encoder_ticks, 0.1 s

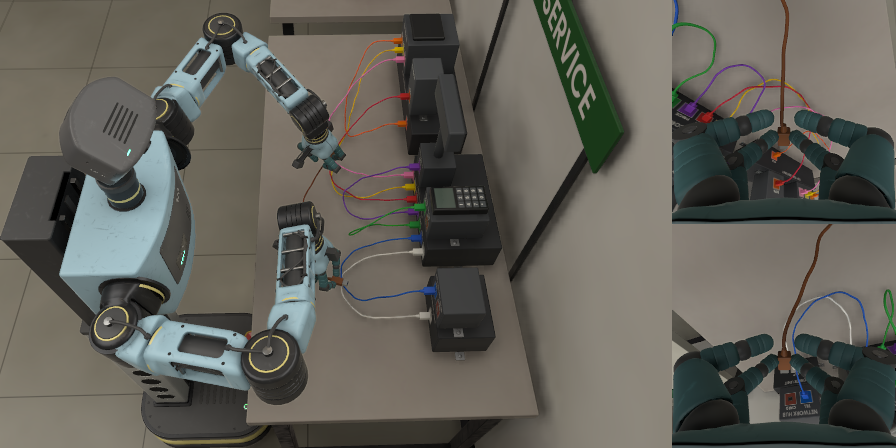R joints 102 22 -100 114 84 -85 20, 413 -30 169, 24 -7 -97, 31 95 0, 17, tips 19 -17 109, 19 17 109, -19 14 129, -19 -13 130. L joints 104 72 -105 127 78 -91 15, 417 305 169, 16 20 -97, -77 64 1, 17, tips 19 17 109, 19 -16 109, -19 -14 129, -19 13 130. Torso joints 742. Base. Camera 416 -576 1270, 2 53 -85, 100 -2 1
3210,2303,905,3345,3006,1083,2275,17,19,-17,109,19,17,109,-19,14,129,-19,-13,130,3232,2870,859,3494,2938,1015,2218,17,19,17,109,19,-16,109,-19,-14,129,-19,13,130,742,0,0,2048

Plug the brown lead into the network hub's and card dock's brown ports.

3198,2359,897,3269,2988,1123,2071,18,19,-17,109,19,17,109,-19,0,124,-19,0,124,3216,2717,868,3403,2951,1080,2088,17,19,17,109,19,-16,109,-19,-1,124,-19,0,124,741,0,0,2048
